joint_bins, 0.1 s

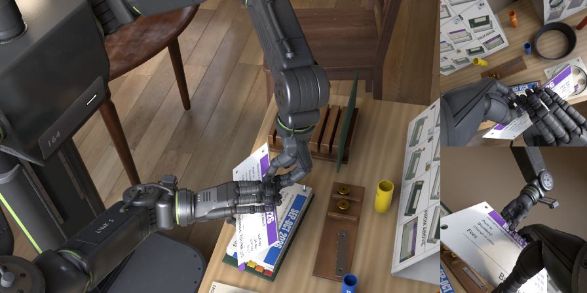R joints 87 36 -120 124 -27 -64 115, 507 2 176, 63 37 -68, 60 32 73, 81, tips 13 -19 99, 17 97 100, 3 95 102, -10 95 99, -23 88 86. L joints 111 18 -119 76 123 -76 78, 520 43 215, -61 -35 -71, -61 -36 71, 0, tips 13 -33 104, 23 -44 105, 5 -45 105, -8 -36 47, -18 -35 43. Torso joints 686. Base. Camera 778 -466 915, -39 57 -72, 88 46 -12

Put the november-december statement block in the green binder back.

128 128 128 128 128 128 128 255 128 128 128 128 128 128 128 128 128 128 128 128 128 128 128 128 128 128 128 128 128 128 0 128 132 129 129 126 129 128 126 129 128 128 128 128 128 128 128 128 128 128
